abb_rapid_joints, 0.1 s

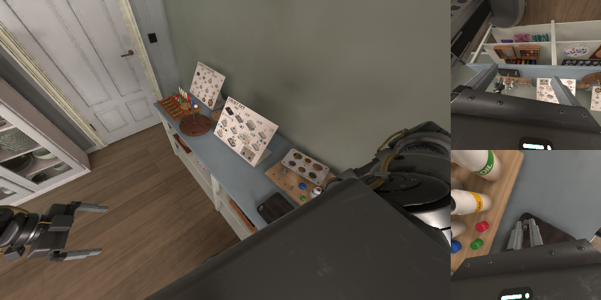R joints 38 78 -115 122 -32 -46 68, 93 -483 66, -14 -17 -98, -76 65 0, 14. L joints 102 63 -119 126 -43 14 55, 389 250 319, -7 -57 -82, 99 -13 0, 110. Torso joints 893. Base. Camera 119 -35 815, 58 -29 -76, -45 -89 0
T_ROB_R: MoveAbsJ [37.5,77.8,-115.1,121.8,-32.4,-46.2,67.7], vmax, fine, tool0;
T_ROB_R: g_MoveTo 14.2;
T_ROB_L: MoveAbsJ [101.5,63.1,-119.0,126.1,-43.3,14.3,55.1], vmax, fine, tool0;
T_ROB_L: g_MoveTo 110.0;
Set_torso [893.1];
Set_base [0.0,0.0,0.0];

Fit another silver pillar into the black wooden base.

T_ROB_R: MoveAbsJ [36.1,76.3,-115.3,119.4,-29.8,-45.8,66.4], vmax, fine, tool0;
T_ROB_R: g_MoveTo 0.3;
T_ROB_L: MoveAbsJ [101.5,63.1,-119.0,126.0,-43.3,14.3,55.0], vmax, fine, tool0;
